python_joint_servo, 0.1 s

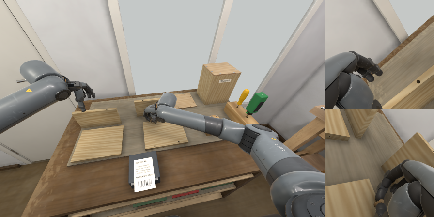R joints 50 39 -60 97 48 -54 24, 612 -8 33, 0 0 -100, 74 67 1, 0, tips 16 35 107, 24 53 109, 6 45 64, -14 43 56. L joints 44 77 -38 113 62 -68 44, 622 289 207, 0 0 -100, -100 5 0, 85, tips 17 4 124, 28 -97 125, 6 -98 124, -17 -97 121. Torso joints 635. Base. Head -8 43. Camera 132 -11 575, 73 -10 -68, -14 -99 0
right.servo_j([0.868, 0.679, -1.044, 1.696, 0.833, -0.951, 0.419])
right.gripper.move(0.000)
right.move_thumb(0.016, 0.035, 0.107)
right.move_index(0.024, 0.053, 0.109)
right.move_middle(0.006, 0.045, 0.064)
right.move_ring(-0.014, 0.043, 0.056)
left.servo_j([0.776, 1.339, -0.658, 1.968, 1.085, -1.188, 0.765])
left.gripper.move(0.085)
left.move_thumb(0.017, 0.004, 0.124)
left.move_index(0.028, -0.097, 0.125)
left.move_middle(0.006, -0.098, 0.124)
left.move_ring(-0.017, -0.097, 0.121)
torso.move(0.635)
base.move(0.000, 0.000, 0.000)
head.move(-0.137, 0.749)

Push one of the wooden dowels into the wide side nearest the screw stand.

right.servo_j([0.887, 0.697, -1.051, 1.714, 0.849, -0.960, 0.431])
right.move_thumb(0.016, 0.034, 0.107)
right.move_index(0.024, 0.054, 0.109)
right.move_ring(-0.013, 0.043, 0.056)
left.servo_j([0.774, 1.340, -0.658, 1.970, 1.083, -1.187, 0.766])
left.move_index(0.028, -0.097, 0.124)
left.move_ring(-0.018, -0.097, 0.121)
torso.move(0.636)
